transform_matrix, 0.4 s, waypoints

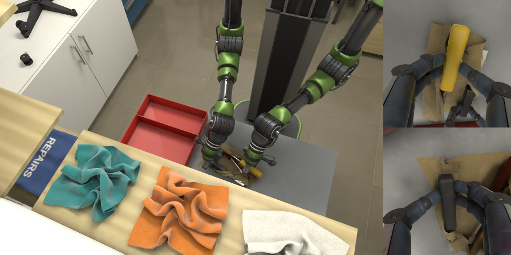R 524 -145 28, 0 0 -100, -97 25 0, 16, tips 0 -17 144, 12 17 146, -12 17 146. L 498 14 66, 1 0 -100, 97 -22 1, 17, tips 0 23 145, 12 -9 147, -12 -13 148. Base. Camera 951 33 1183, -42 -24 -88, -38 92 -8
right matrix: -0.255 -0.967 -0.002 0.524 -0.967 0.255 0.002 -0.145 -0.002 0.003 -1.000 0.028; gripper: 0.016; thumb: 0.000 -0.017 0.144; index: 0.012 0.017 0.146; middle: -0.012 0.017 0.146
left matrix: 0.223 0.975 0.005 0.498 0.975 -0.223 -0.002 0.014 -0.001 0.005 -1.000 0.066; gripper: 0.017; thumb: 0.000 0.023 0.145; index: 0.012 -0.009 0.147; middle: -0.012 -0.013 0.148
base: 0.000 0.000 0.000

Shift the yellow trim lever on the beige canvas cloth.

right matrix: -0.255 -0.967 -0.002 0.524 -0.967 0.255 0.003 -0.145 -0.002 0.003 -1.000 0.029; gripper: 0.001; thumb: 0.000 0.003 0.135; index: 0.012 0.001 0.140; middle: -0.012 0.001 0.140
left matrix: 0.218 0.976 0.006 0.498 0.976 -0.218 0.000 0.015 0.001 0.006 -1.000 0.070; gripper: 0.002; thumb: 0.000 0.001 0.136; index: 0.012 0.009 0.139; middle: -0.012 0.007 0.138
